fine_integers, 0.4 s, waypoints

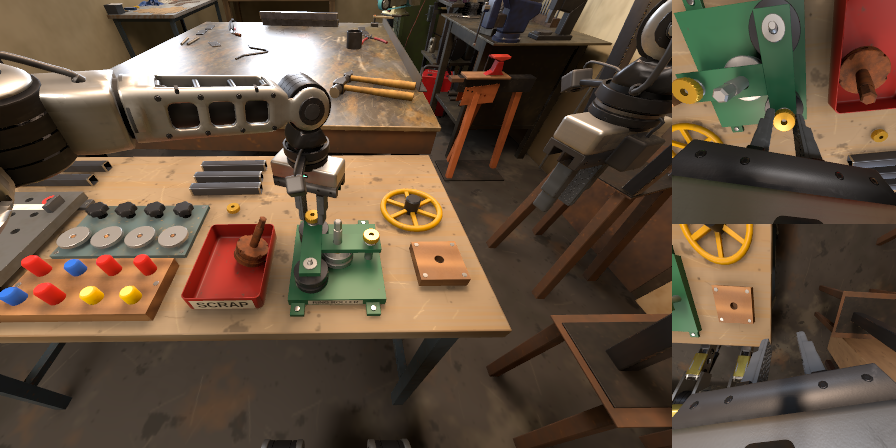R 419 -323 982, 0 0 -100, 29 -96 0, 36. L 486 44 884, 0 0 -100, 32 95 0, 27. Base. Head 0 46. Camera 121 0 1234, 70 0 -72, 0 -100 0
41893,-32339,98208,-31065,-4648,-15,3614,48612,4436,88436,5122,30990,-28,2687,0,0,0,-4,7978

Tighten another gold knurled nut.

41882,-32371,98173,-31063,-4645,-7,3614,48610,4390,88354,3334,31224,-27,3787,-1,-3,-5,10,7951
